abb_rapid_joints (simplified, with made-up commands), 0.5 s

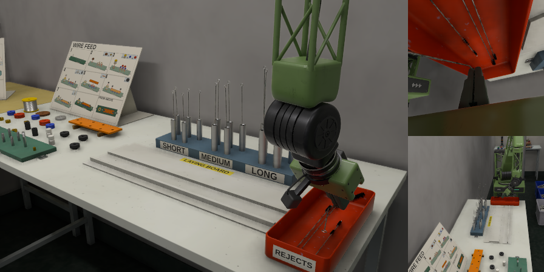R joints -16 35 145 -59 37 -3, 485 -10 829, -15 -59 -79, 98 -21 -3, 0. Torso joints 562. Base. Camera 292 669 1206, 58 -74 -33, -79 -62 -1
MoveAbsJ [-16.0,35.0,145.0,-59.4,37.4,-3.2], v10, fine, tool0;
g_MoveTo 0.3;
Set_torso [561.5];
Set_base [0.0,0.0,0.0];

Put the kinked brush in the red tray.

MoveAbsJ [-16.0,38.7,145.4,-64.3,35.5,2.9], v80, fine, tool0;
g_MoveTo 10.3;
